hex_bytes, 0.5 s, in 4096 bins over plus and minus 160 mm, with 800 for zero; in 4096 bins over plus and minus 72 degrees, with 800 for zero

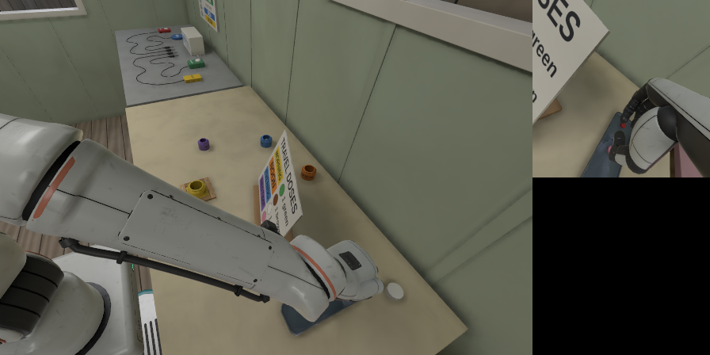R 168 570 214, 1 100 1, 86 -1 51, 7, tips 24 46 154, 25 87 157, 9 62 105, -14 57 93, -30 55 85. Base. Camera 625, 3 72 69, 100 -4 0

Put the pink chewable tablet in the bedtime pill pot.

6E16C0896800800800F21800800800800800800800800800800800800800800800800800800
